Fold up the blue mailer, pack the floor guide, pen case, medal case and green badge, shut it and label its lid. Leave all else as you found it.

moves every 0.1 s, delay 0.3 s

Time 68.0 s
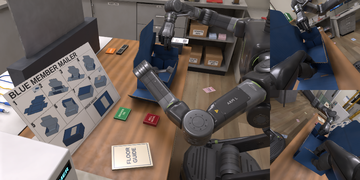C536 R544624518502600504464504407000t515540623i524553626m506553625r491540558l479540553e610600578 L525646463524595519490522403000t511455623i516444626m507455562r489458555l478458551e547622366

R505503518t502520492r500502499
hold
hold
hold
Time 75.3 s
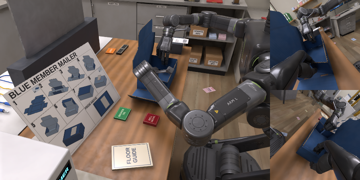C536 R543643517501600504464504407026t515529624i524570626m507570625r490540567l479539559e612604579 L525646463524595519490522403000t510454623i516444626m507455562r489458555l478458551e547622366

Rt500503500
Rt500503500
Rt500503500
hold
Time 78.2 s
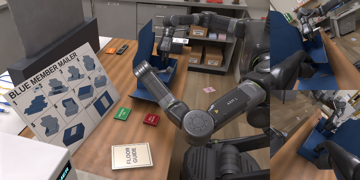C536 R543643517501600504464504407008t515544623i524567625m507567624r490542557l478542551e613604579 L525646463524595519490522403000t510454623i516444626m507455562r489458556l478458551e547622366

R498509499500500500500t500499500i500502500m500502500
R498512498506500497500t500499499i500502499m500502499
R498514498509500496500t500499499i500502500m500503500
R498517499509500496500t500499499i500503500m500503500
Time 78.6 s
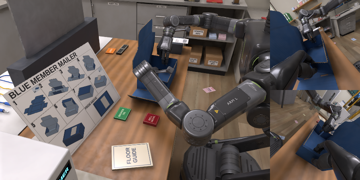C536 R543643517498600495464494407012t515541624i524568626m507568625r490542557l478542552e615606580 L525646463524595519490522403000t510454623i516444626m507455562r489458556l478458551e547622366

R499519500508500495500i500502500m500502500
R500519502507500495500t500502499m500499500
R500519502506500495500t500503499r500500505
Rt500505499i500499500r500500506
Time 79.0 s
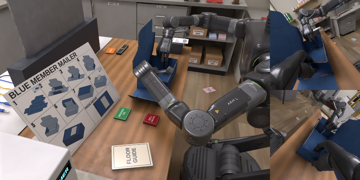C536 R543645516499600504464503407020t515537624i524571625m507571624r490541554l478542552e612605579 L525646463524595519490522403000t510454623i516444626m507455562r489458556l478458551e547622366

R501514504
R502506505497501497500t501507498r499500507
R502498505494501498500t501507498m500499500
R501494505493501499500t501507498m500498500 L499514499497500496500
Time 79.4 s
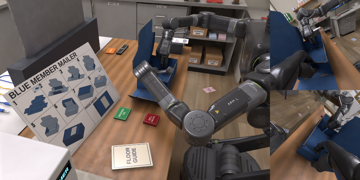C536 R542646515501599512465511407022t515534624i524572625m507571624r491542552l478542552e609604577 L525646462524595520490522403000t510454623i516444626m507455562r489458556l478458551e547622366

R500493504494501499500t501507498r500499505
R499495502m500497499
Ri500498500r501500500
R499499500500500500500m500496499
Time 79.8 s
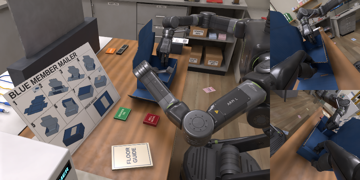C536 R543644516501600507465507407020t515538623i524572625m507572625r490542559l478542552e611604579 L525646463524595519490522403000t510454623i516444626m507455562r489458555l478458551e547622366

Rm500496499r500500498e501496501
Rt500503499i499498499
Rm500497498r500500498
R498500500m500497498
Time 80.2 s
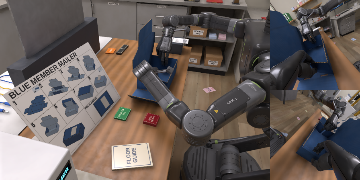C536 R543643516501600504464504407017t515540623i524572626m507571625r491542560l478542552e612605579 L525646463524595519489522403000t510454623i516444626m507455562r489458556l478458551e546622366

Rt501505498i500495499m499495499r500499506l501498507
Rt502516493i499489498m499490498r499499504l501498505
Rt503525488i499485497m499486496r499500501l501500501
Rr500500497l500500498
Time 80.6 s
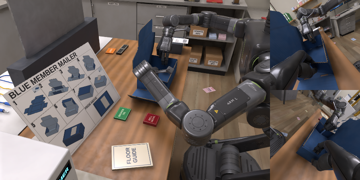C536 R543643516501600504464504407016t515540623i523571625m507570624r491542558l478541552e612604579 L525646463524595519489522403000t510454623i516444626m507455562r489458556l478458551e546622366

Ri499488497m499489496l500500498
Rt503523489m499488496r500501497l500501498
Rt503523488i498487496r500501497l501501498
Rt503524488l500501498
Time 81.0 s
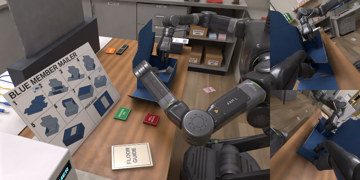C536 R543643517501600504464504407009t515543622i524566625m507566624r490541560l479540555e612604579 L525646463524595519489522403000t510454623i517444626m507455562r489458556l478458551e546622366

hold
R498500499499500500500t502518492i499491498m500491497r500501499l500500499
R498500500494500502500t501506497i500497499m500497499l501500500
R499500501491500503500t500499500i500501500m500501500r500500501
R499504501t500499500i500501500m500501500l500500501
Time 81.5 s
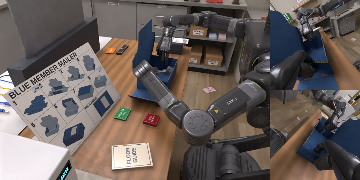C536 R543643517501600504464504407008t515543622i523566625m506566624r490541557l478541552e612604579 L525646463524595519489522403000t510454623i516444626m507455562r489458556l478458551e546622366

R498508499500500500500t500499500i500502500m500502500
R498512498505500497500t500499500
R499514498508500496500i500501500
R499517499509500496500m500501499
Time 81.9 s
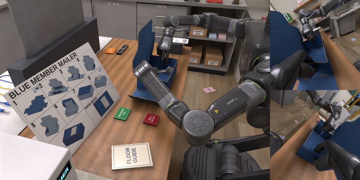C536 R543643517498600495464495407013t515541622i523568625m506568625r490542558l479541552e615606580 L525646463524595519489522403000t510454623i516444626m507455562r489458556l478458551e546622366

R499519500509500495500t500501499
R500520501507500495500t500502499
R500519501505500494500t500504498m500499500r500499503
R501517502503500495500m500497500r500499505
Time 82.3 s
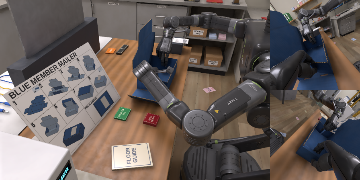C536 R543645516499600504464503407017t515537623i523569625m507569625r490542555l478541553e612605579 L525646463524595519490522403000t510454623i516444626m507455562r489458556l478458551e546622366

R501515503t501506498m500496501r500499506
R502507504497500497500t501507498
R502499505494501498500t501508498m500496500r499500507
R502494504493501499500t501509498r500499506
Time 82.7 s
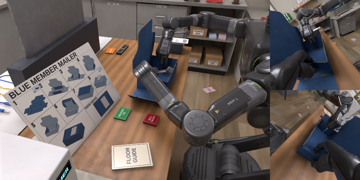C536 R542646515501599511464511407019t515535623i523570625m507569624r490542553l478541553e609604577 L525646463524595519490522403000t510454623i516444626m507455562r489458556l478458551e546622366

R501493504495501500500m499495499r500499506 L499514498
R499495502t501507498m499495498
R499497501498500499500t501506498i500499500m499494498
R499499500499500499500t500504498r500500499
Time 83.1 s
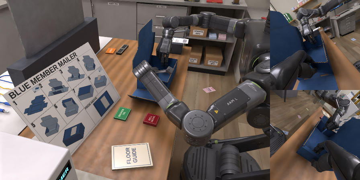C536 R543644516501600506464506407016t515538623i523570625m507568626r490542559l478541553e611604579 L525646463524595519489522403000t510454623i516444626m507455562r489458556l478458551e546622366

Ri500498500m500493498r500501497
R498500500i500498500m500493497
Rt500493502i500497500m500498499r500499505l501498507
Rt500492503i500496500m501500500
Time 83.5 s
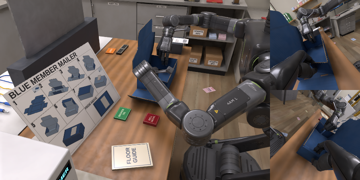C536 R543643516501600503464504407012t515541622i523569625m506568625r490541562l478541553e612605579 L525646463524595519489522403000t510454623i516444626m507455562r489458556l478458551e546622366

Rt500492502i500496500m500501500
Rt500504499i500497499m500496499r500500501l500500501
Rt502519493i499491497m499490496r500500497l500500498
Rt503529487i498486495m499485494
